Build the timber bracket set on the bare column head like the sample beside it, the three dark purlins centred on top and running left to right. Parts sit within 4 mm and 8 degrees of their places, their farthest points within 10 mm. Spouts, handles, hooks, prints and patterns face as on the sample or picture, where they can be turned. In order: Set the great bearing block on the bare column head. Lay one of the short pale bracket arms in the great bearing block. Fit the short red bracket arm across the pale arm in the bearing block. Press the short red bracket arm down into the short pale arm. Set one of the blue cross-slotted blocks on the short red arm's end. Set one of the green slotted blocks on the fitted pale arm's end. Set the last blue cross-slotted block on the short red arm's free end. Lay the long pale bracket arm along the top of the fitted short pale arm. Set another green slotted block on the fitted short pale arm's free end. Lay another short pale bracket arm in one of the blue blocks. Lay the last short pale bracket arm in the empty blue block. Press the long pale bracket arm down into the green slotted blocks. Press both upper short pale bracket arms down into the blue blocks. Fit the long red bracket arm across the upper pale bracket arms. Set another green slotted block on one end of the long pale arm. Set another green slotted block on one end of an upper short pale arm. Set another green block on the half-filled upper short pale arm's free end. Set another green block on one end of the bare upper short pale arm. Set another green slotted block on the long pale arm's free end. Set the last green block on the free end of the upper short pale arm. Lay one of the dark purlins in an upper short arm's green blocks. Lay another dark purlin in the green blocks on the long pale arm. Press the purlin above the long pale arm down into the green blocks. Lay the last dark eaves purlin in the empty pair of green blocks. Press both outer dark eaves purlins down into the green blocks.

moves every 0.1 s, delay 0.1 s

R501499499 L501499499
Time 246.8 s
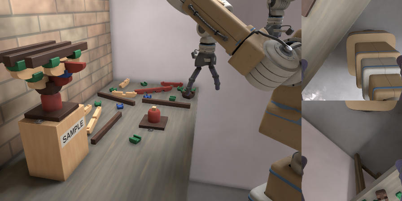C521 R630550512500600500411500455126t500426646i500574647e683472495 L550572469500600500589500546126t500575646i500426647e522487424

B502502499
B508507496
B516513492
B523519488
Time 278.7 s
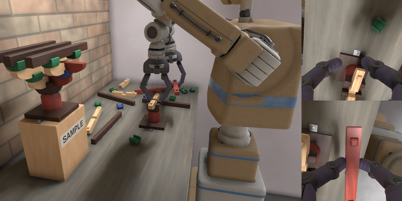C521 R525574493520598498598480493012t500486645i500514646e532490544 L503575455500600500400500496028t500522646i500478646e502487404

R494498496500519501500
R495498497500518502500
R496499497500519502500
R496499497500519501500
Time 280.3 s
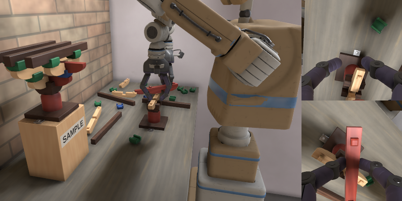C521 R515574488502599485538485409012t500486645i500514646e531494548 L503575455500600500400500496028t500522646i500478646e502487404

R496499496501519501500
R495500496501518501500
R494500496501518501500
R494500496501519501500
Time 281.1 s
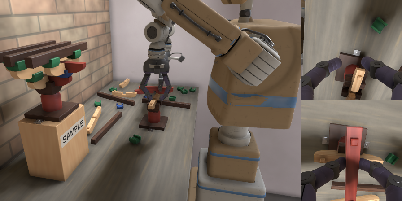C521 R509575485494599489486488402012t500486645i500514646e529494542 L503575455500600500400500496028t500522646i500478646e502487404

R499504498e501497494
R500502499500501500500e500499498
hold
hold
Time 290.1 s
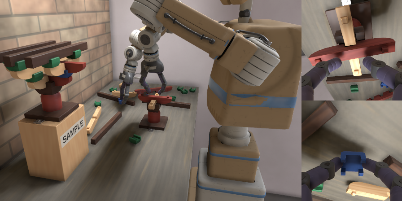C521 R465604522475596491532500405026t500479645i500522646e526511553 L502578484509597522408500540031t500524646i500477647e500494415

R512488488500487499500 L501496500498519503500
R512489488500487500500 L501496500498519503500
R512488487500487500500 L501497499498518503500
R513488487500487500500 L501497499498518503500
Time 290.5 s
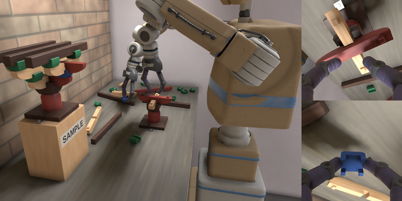C521 R470599517477597487550500414026t500479645i500522646e527507554 L502577484510598516423498563031t500524646i500477647e504491419

R514488486500486500500 L502497499499519504500
R515488486500488500500 L501497500499518504500
R515487485500490500500 L502497499499518504500
R513489487500494499500 L501497499500518504500
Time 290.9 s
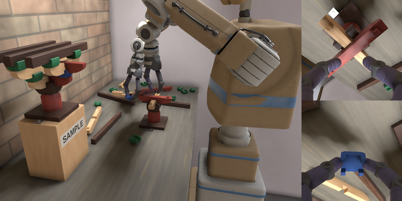C521 R475594511480596483566500425026t500479645i500522646e529503555 L503576484509599511443496582031t500524646i500477647e507489423

R510491489500497499500 L502497499500519504500
R506495493500499500500 L501496499500519504500
R504497497500499500500 L501497499500518504500
R502498499 L502497499500518504500e508493504
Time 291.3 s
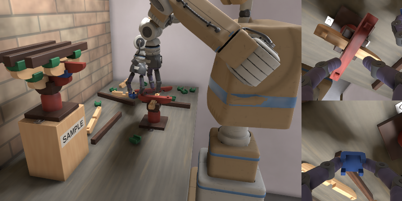C521 R479591507481597482570500429026t500479645i500522646e530500554 L503575484506599509467494594031t500524646i500477647e511486425

L502497499501518503500
L501496499501518503500
L501496499501518504500
L502496499501517504500
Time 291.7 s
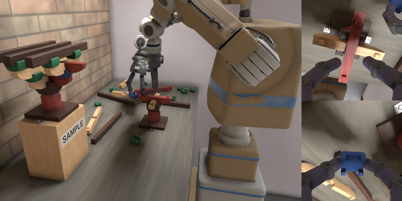C521 R479591507482597482571500429026t500479645i500522646e530500554 L503574484503600508494492599031t500524646i500477647e513483425

L502496499502515503500
L501497499502511502500
L501499499501507501500
L501500499500504500500
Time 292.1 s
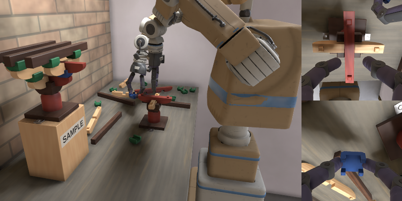C521 R479591507482597482571500429026t500479645i500522646e530500554 L503573484500600510516490598031t500524646i500477647e515481424

hold
hold
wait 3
R501499498
hold
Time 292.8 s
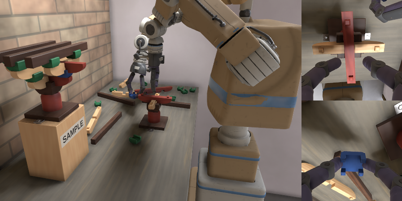C521 R479591507482597482571500429026t500479645i500522646e530500554 L503574484501600509519491598031t500524646i500477647e515481425

hold
hold
L502507499500500501500
L502515498500499502500
L502518498
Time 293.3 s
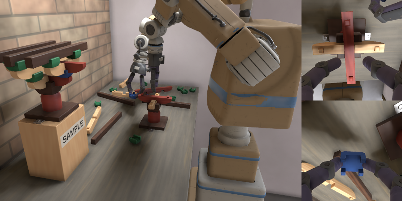C521 R479591507482597482571500429026t500479645i500522646e530500554 L503575484500600509519491598031t500524646i500477647e515482425

L501517499
R501498499 L501513499
L501510499e491511501
hold
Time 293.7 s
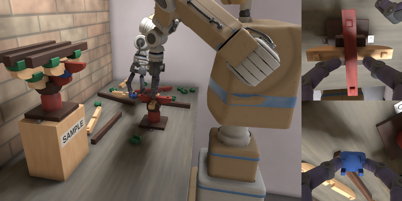C521 R479591507482597482571500429026t500479645i500522646e530500554 L503582484499600509519491598031t500524646i500477647e513485427

hold
L501499499
hold
Lt500495500i500505500
hold
Lt500495500i500505500
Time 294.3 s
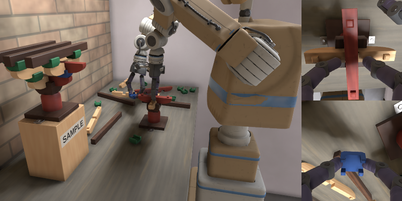C521 R479591507482597482571500429026t500479645i500522646e530500554 L503584484499600509519491598029t500523646i500478647e511487427

Lt500495500i500505500
Lt500495500i500505500
Lt500495500i500505500
Lt500495498i500507497
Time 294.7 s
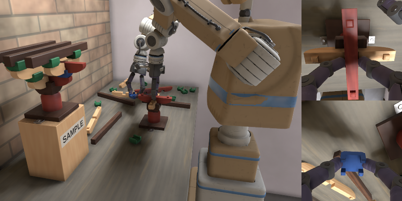C521 R479591507482597482571500429026t500479645i500522646e530500554 L503584484499600509519491598017t500517646i500483647e511487427

Lt500485493i500522489
Lt500476487i500535479
Lt500473485i500538476
Li500538476
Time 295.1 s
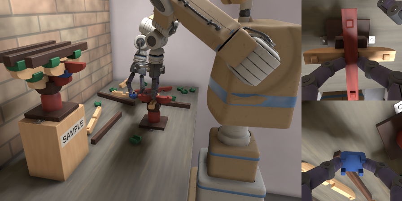C521 R479591507482597482571500429026t500479645i500522646e530500554 L503584484499600509519491598012t500514645i500485646e511487427

hold
hold
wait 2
Le493508498
Le490512497
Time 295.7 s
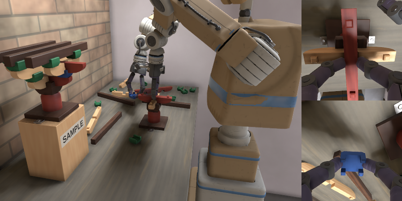C521 R479591507482597482571500429026t500479645i500522646e530500554 L503584484499600509519491598012t500514645i500485646e511487427

L500498499500501500500
L500498499499502500500e497507503
L499498500498503500500e498507505
L499499500497503499500e499508507
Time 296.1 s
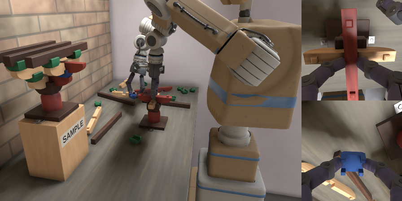C521 R479591507482597482571500429026t500479645i500522646e530500554 L503584484499600509520491598012t500514645i500485646e508490426

L500500500
L501502500e497508503
L501504499
L500505498
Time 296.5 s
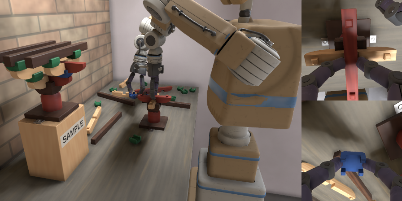C521 R479591507482597482571500429026t500479645i500522646e530500554 L503584485501600506523494597012t500514645i500485646e508493428

L500505498
hold
L500505499
hold
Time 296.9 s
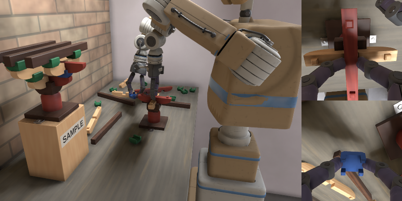C521 R479591507482597482571500429026t500479645i500522646e530500554 L503585484500600507523494597011t500514645i500486645e507494428

hold
Le496508501
Le492515501
Le489520500
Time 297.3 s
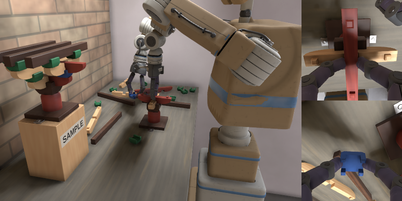C521 R479591507482597482571500429026t500479645i500522646e530500554 L503585485500600506523494597011t500514645i500486645e507494428

Le489522501
L500501499499500501500
L500498499498500501500
L501498499497500501500
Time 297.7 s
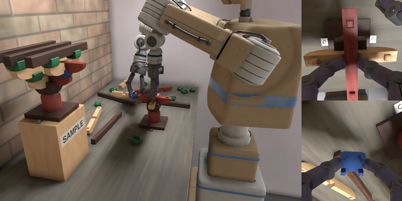C521 R479591507482597482571500429026t500479645i500522646e530500554 L503585485500600506523494597011t500514645i500486645e504500428

hold
L501499499498500501500e501506505
L501501498
L501502499
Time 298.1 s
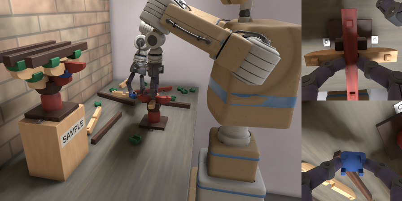C521 R479591507482597482571500429026t500479645i500522646e530500554 L503584485499600502523498597011t500514645i500486645e505501431

L500502499
L500502499
hold
hold
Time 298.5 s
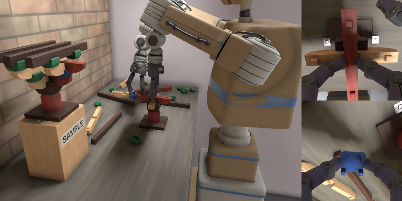C521 R479591507482597482571500429026t500479645i500522646e530500554 L503585484499600502523498597011t500514645i500486645e505501431

R501499499500499500500 L500500499t500485493i500523489
R501499499500497500500 L500498499t500499500i500503500
R501499499500494500500 Lt500502500i500498500
R501498499500492500500 L501498499500500500500t500503500i500497500
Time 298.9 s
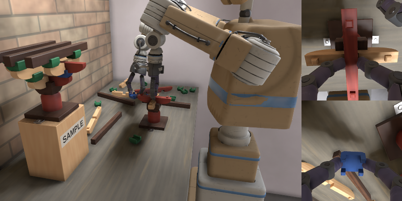C521 R479591507482597481572500431026t500479645i500522646e530500554 L502584485499600502523498597013t500515645i500485646e505501431

R501498499500490500500 Lt500503500i500496500
R501498500500488501500 Lt500503500
R501499500500489501500 L501494498
R501499499500491500500 L501489498t500503500i500498500e501498501
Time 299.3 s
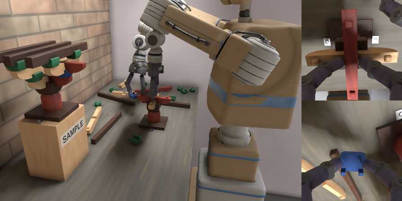C521 R479591507485597479581500442026t500479645i500522646e530500554 L502584485499600502523499597021t500519645i500481646e506501431

R501499498500493500500 L501488499500504502500
R501498499500495500500 L502491499501509503500
L502494499501513504500i500499500e505487497
L501495498501515505500e506484495
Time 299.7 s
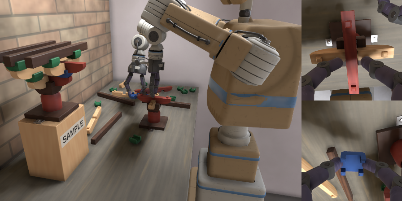C521 R479591507487596477587500451026t500479645i500522646e530500554 L502580485497600502529499596026t500521645i500479646e506499431

R501499499 L502495498502516505500e503488494
L502496498503516504500
L501497498503516504500
L501497498503516505500
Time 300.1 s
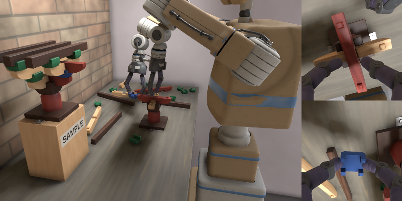C521 R479591507487596477587500451026t500479645i500522646e530500554 L503579484491599506550499587026t500522645i500479646e508493428

L501496499503516505500t500501500
L501496498503516504500
L501496498503516504500
L501496498504515503500
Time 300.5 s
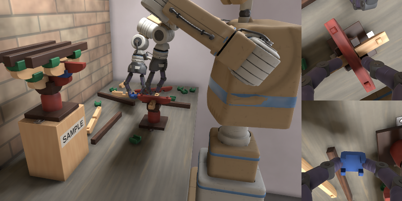C521 R479591507487596477587500451026t500479645i500522646e530500554 L503578484487598513569500572027t500522645i500479646e507491424

L501496499504514503500
L501496498503512502500
L501498499502508502500
L501501499501505501500
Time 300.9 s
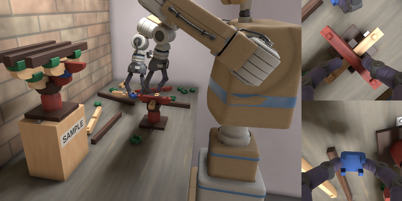C521 R479591507487596477587500451026t500479645i500522646e530500554 L502577484486597521582500557027t500522645i500479646e505490419

hold
hold
hold
Lt500496500i500504500
hold
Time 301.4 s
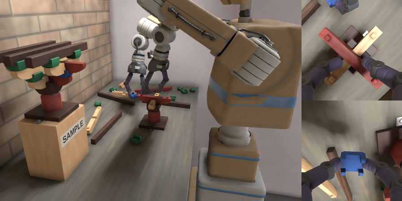C521 R479591507487596477587500451026t500479645i500522646e530500554 L502577484486597522585500553027t500522645i500479646e504490419

Li500504500
Lt500496500i500504500
Li500504500
Lt500496500i500504500
Lt500496500i500504500
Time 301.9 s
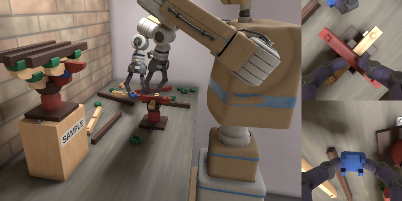C521 R479591507487596477587500451026t500479645i500522646e530500554 L502577484486597522585500553015t500516645i500484646e504490419

Li500504500
Li500501500
Lt500501500i500501500
Lt500498500i500502500
Lt500500501i500501500
Lt500500501
hold
L501500498t500499500i500501500
L500503497i500499500
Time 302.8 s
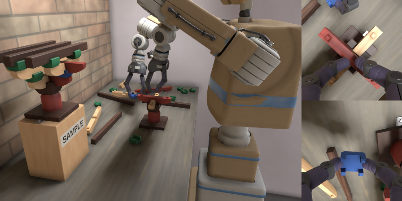C521 R479591507487596477587500451026t500479645i500522646e530500554 L502577484486597522585500553007t500513646i500489646e504490419

L499506497t500498499i500501500
L499508498
L500509499
L501509499
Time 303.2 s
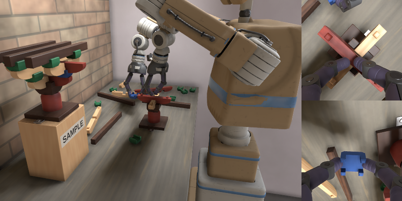C521 R479591507487596477587500451026t500479645i500522646e530500554 L502581484486597522585500553004t500511646i500490646e503492419

L502509499
L502510499
L501509500
L502507500
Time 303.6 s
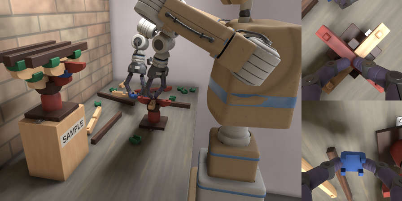C521 R479591507487596477587500451026t500479645i500522646e530500554 L502584484486597522585500553003t500510645i500490646e502495420

L502507499
hold
hold
R501496499 L501501499
R502492498 L501496499t500508502i500494501
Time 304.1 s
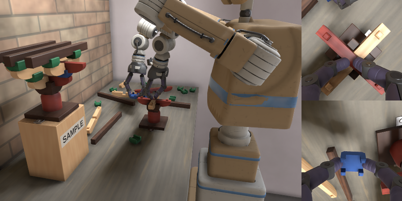C521 R479591507487596477587500451026t500479645i500522646e530500554 L502585484486596523585500553003t500510645i500490646e502495420

R506486496501499500500 L501490499t500519502i500482501
R511482494 L502485498t500526501i500474501
R518480488500497500500 L500479494500499499500t500520500i500479500
R525480484500495500500e508484499 L496474489498498499500
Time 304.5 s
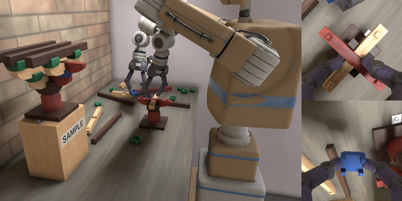C521 R481586505487597478588500452026t500479645i500522646e531497554 L502582484486597522585500553036t500527647i500475647e503493419

R529482481500493500500e508484498 L489476478495496497500
R531485480500492500500e506488497 L484482467493494495500
R531488479500491499500e505490497 L481491461491492493500i500499500
R532489478500491499500 L480500459490490492500
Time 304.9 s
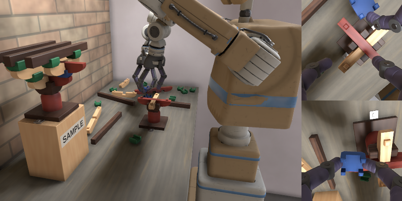C521 R493579498489597476592501460026t500479645i500522646e535490554 L498573475489598516582500557058t500538646i500463647e503488412

R533491478500491499500 L481508462489489491500
R533494479500492500500 L483513465489489491500
R533497479500493500500 L484520468489489491500
R530500480500495499500 L486526472490490491500
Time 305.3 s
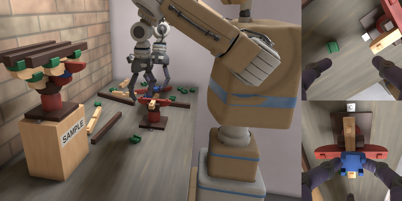C521 R506576489492597476596501472026t500479645i500522646e536487551 L490575459501600500572499569059t500538646i500463647e501490407

R522503485499497499500 L488534476491490491500
R515506490 L490540480492491491500
R508505496 L494539488495494493500
R504504498 L497535493497496496500
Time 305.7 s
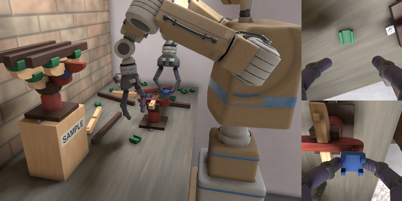C521 R515577482494597475597500477026t500479645i500522646e535486548 L484590448516598488561499579059t500538646i500463647e496500411

R502502499 L500527496498497498500
L501518498
L501507500
L501502500
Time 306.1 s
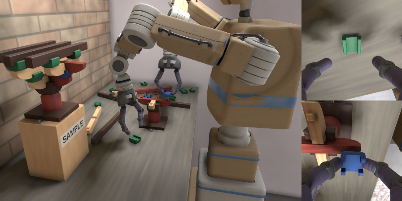C521 R516579482494597474597500477026t500479645i500522646e535487548 L483602446522597486557499582059t500538646i500463647e494509414

hold
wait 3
R501499500
R501499501
hold
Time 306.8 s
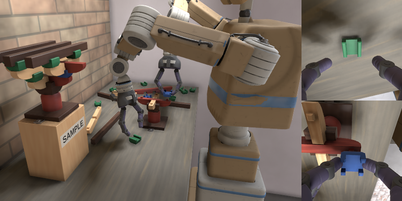C521 R516579482494596474597500477026t500479645i500522646e535487548 L483603446521597486557499582059t500538646i500463647e494509414

hold
hold
R500503498 L502506499t500495500i500505500
R499508497e496504495 L502513500499500500500
R499510498 L502517500t500495500i500505500
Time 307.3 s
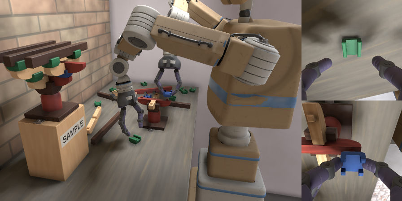C521 R516580482494596474597500477026t500479645i500522646e534488548 L483604446521597486557499582057t500537646i500464647e494510414

R501508500 L501517500t500494500i500505500
L501513499t500494500i500505500
L502509499t500494500i500505500
L501504500t500494500i500505500
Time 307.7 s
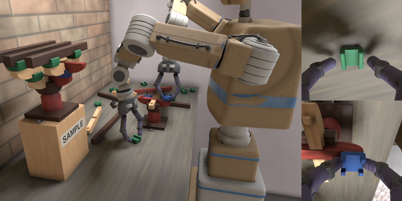C521 R516583482494596474597500477026t500479645i500522646e533489547 L483611446522596485557500582043t500530647i500470647e493515416

L501501500t500494500i500505500
Lt500494500i500505500
Lt500494500i500505500
Rt500520492i500468485 L501498499t500493497i500510497
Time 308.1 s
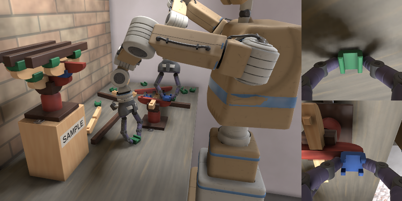C521 R516583482494596474597500477026t500479645i500522646e533489547 L483612446521597485557500582031t500523647i500475647e493516416

Rt500507498i500488497 L501493499t500483493i500526490
Rt500499500i500501500 L502487500500499500500t500474487i500539480
Rt500497500i500503500 L503480502500496500500t500472486i500541478
R501499499t500495500i500504500 L504476504500491500500t500472486i500542478
